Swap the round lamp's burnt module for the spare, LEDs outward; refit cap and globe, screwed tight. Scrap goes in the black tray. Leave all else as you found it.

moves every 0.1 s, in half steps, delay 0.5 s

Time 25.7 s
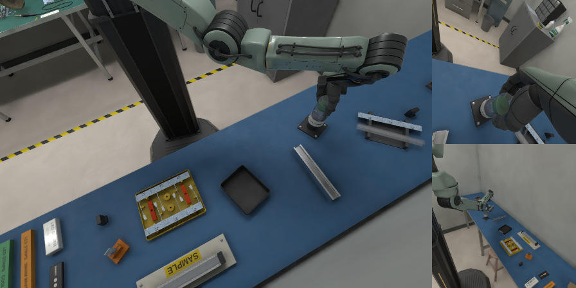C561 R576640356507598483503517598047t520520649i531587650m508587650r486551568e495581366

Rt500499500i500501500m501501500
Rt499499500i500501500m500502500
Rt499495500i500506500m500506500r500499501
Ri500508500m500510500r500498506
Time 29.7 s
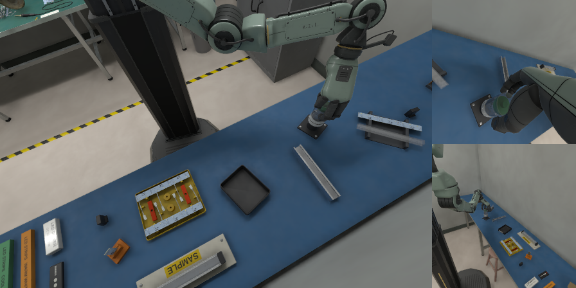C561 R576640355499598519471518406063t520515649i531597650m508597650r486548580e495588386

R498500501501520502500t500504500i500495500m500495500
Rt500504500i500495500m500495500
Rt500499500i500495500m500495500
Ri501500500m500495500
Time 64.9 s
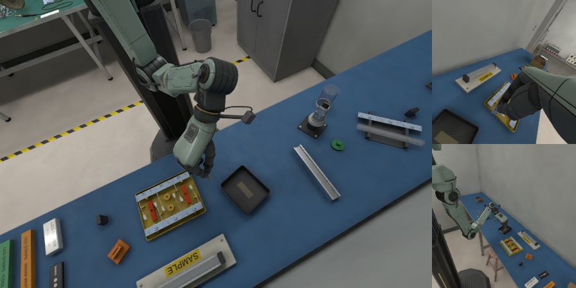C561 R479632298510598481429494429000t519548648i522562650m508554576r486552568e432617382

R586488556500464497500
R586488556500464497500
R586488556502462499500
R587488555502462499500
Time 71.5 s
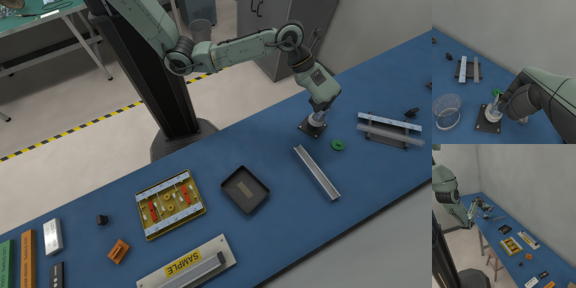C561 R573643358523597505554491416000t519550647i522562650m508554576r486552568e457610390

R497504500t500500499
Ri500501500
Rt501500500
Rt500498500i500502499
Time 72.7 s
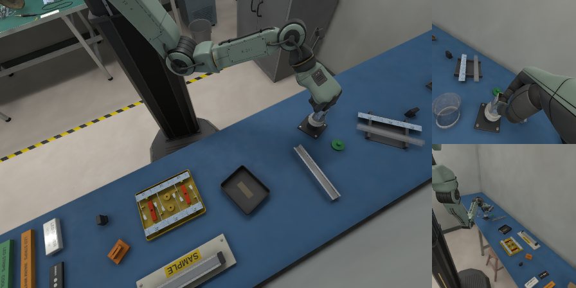C561 R573643357521598505554493416000t519545647i522567649m508554576r486552568e458609390

R500454500m500500506r500498505
R500468500t500499500
R500484500m500500503
hold
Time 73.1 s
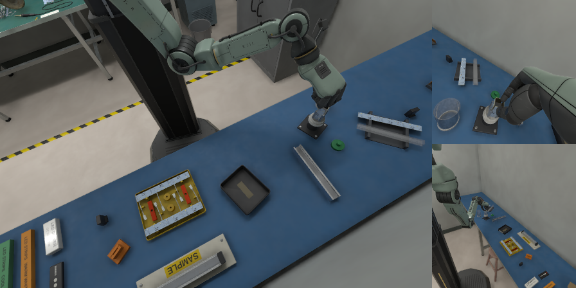C561 R573635357521598505554493416006t519539648i521576649m508552580r486551573e460609390

hold
R500502500
R500512500e497512500
R500526500e497528500
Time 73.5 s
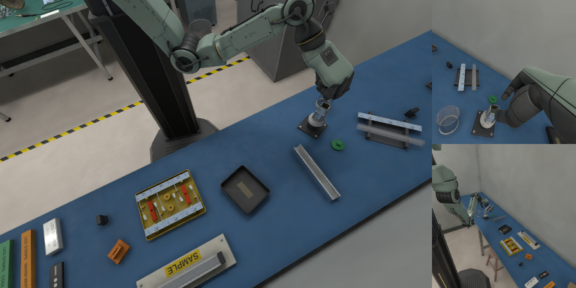C561 R573625357521598505554493416015t519532649i520580650m508552588r486549579e463607389

R499538498e497540500
R500538500e499542498
R500530500e500532500
hold
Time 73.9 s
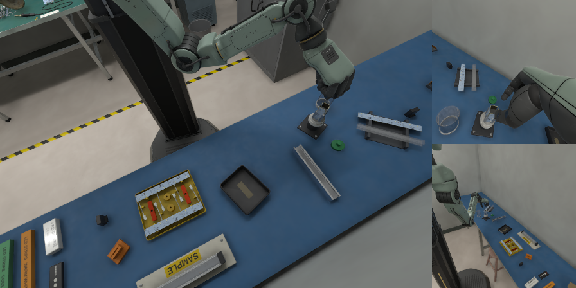C561 R573625357521598505554493416015t519532649i520580650m508552589r486549579e463607389

hold
hold
hold
R500502500
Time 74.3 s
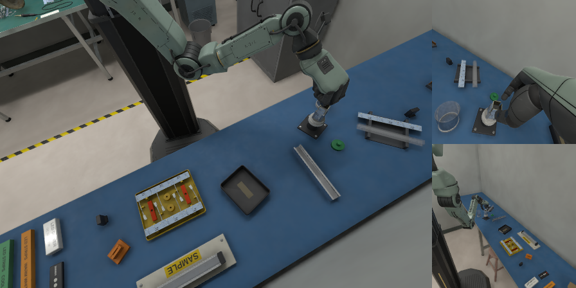C561 R573633357521598506554493416015t519532649i520580650m508552589r486549579e463614389

R503502497500498500500
R513500484500488503500
R528498469498476507500
R547498448493464511500
R562502433490454513500
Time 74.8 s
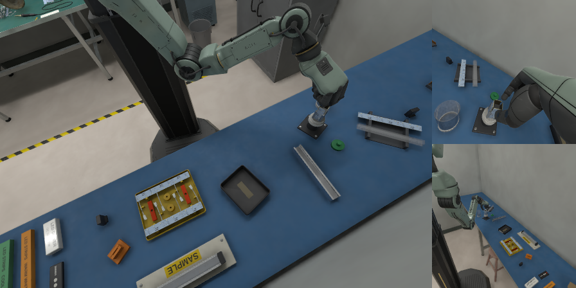C561 R573633357521598505554493416015t519532649i520580650m508552589r486549579e463616389

R565506431490450513500
R561510436489452512500
R549536446491460508500
R535568461494470505500
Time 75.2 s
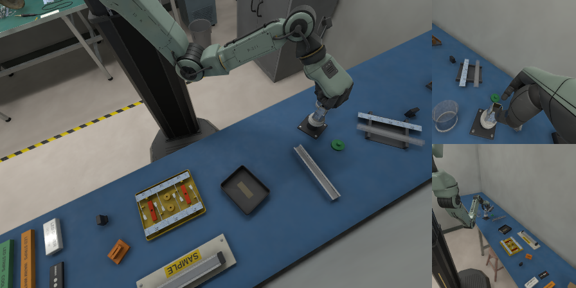C561 R576633354518598506562494422015t519532649i520580650m508552589r486549579e466614387

R519588479494482502500
R508592494
R500578500
R497556500
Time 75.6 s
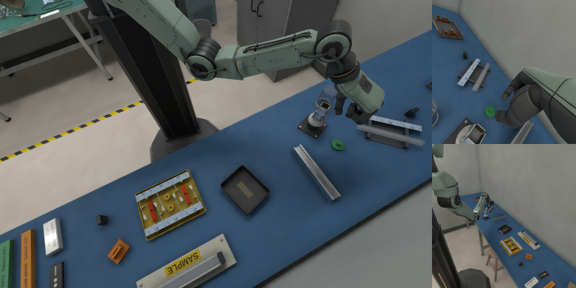C561 R589635340504600503586498449015t519532649i520580650m508552589r486549579e479602375

R497530500
R500512500
hold
hold
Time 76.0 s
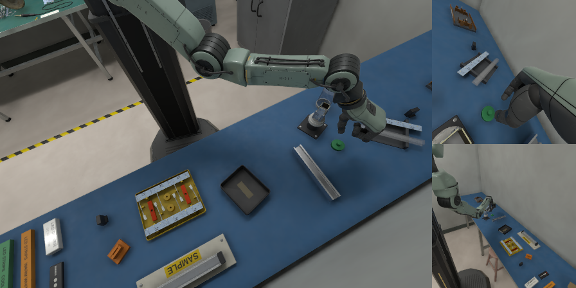C561 R594652334500600500593499463015t519532649i520580650m508552589r486549579e483597371

R500510500t500501500i500498500
R499522498t500502499i500497499
R499526498t501506499i501493499m500500499r500500499
R500524500t500501500i500499500m499500500r500500501
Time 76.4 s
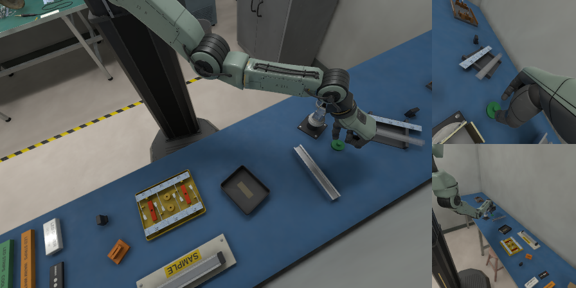C561 R594660334501600500593499462015t519532649i520580650m508552589r486549579e483598371

R500520500t500504499i500496499m500500499r501500500
R498514501t500498501i500501501m500500501r500500501
R500508500t500502500i500497500
Rt500502501i500497501
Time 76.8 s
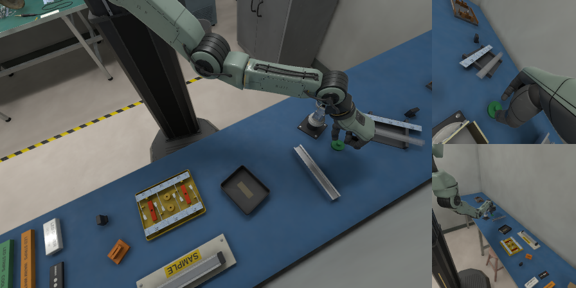C561 R594663334501600499593498462014t519533649i520579650m508552589r486549579e483597371

R500500500t500504500i501495500
Rt500504500i500501500
Rt500505500
hold
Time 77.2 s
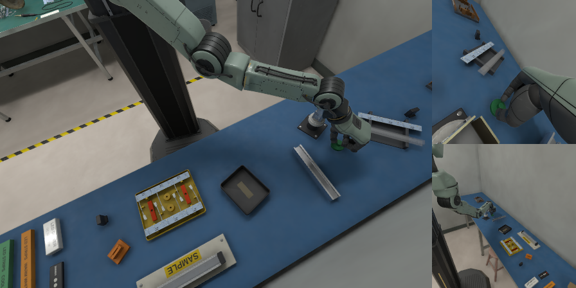C561 R594667334502600499593498462008t520536648i521575650m508552589r487549579e484597371

Rt500504500
Rt500505500
hold
Rt499500500i500498500
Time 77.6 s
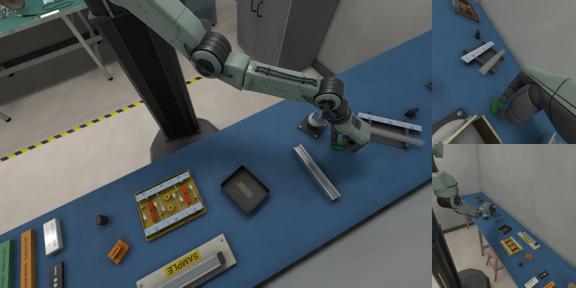C561 R594667334502600499593498462005t520538649i521573651m508552590r486549580e484596371

R500498500t500503498i501493498m500500498r500500499
R500482500t501507497i502489497m500499496r500500496
R500460500i501491497
R499432498t501507498i501494498m500500496r500500496
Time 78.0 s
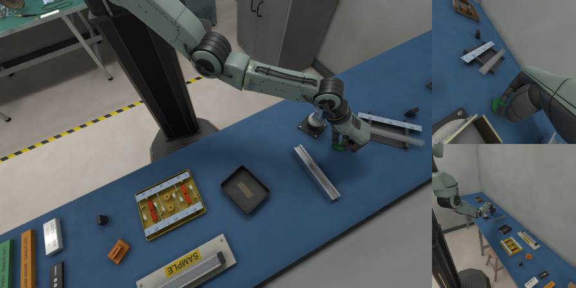C561 R594667334502600499593498462001t520543649i521575650m508552590r486549580e484596371

R499410498i501495499m500500496r500500497
R500398500t501506499i501496499m500500496r500500497
R498396504501498502500t501505499i500496499m500500496r500501497
R489402515501490502500m500500496r500501497
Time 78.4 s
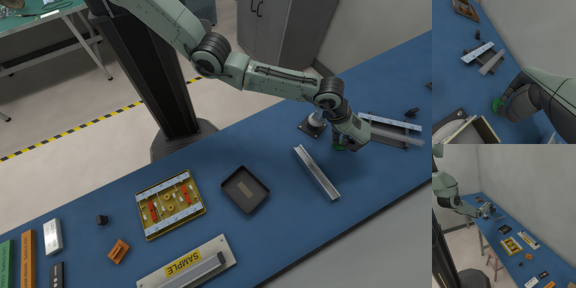C561 R594666334502600499593498462000t519543648i521573650m508552588r486549578e484597371

R476414530501478502500m500501497
R457446551501460502500r500501498
R443476569501448502500
R439496574501444502500
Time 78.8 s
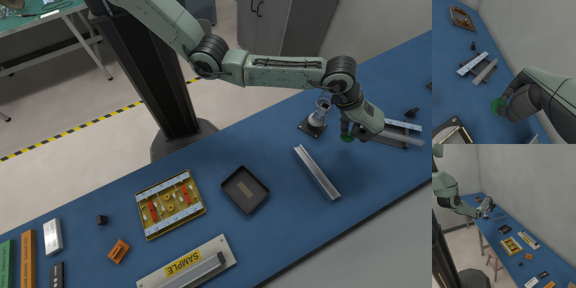C561 R594651334502600499593498462000t520544648i522573650m508552584r486549574e483598371

R444504570501446502500
R463516549501462502500r500500501
R482524525503480500500
R492518509
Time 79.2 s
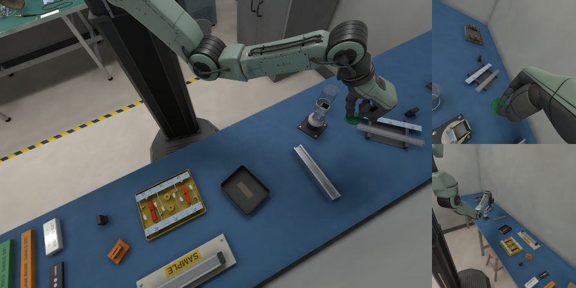C561 R589630340502600500598498479000t520544649i521573650m508553579r486550571e480600372

R497508503
R500500500501500502500
hold
R500500500
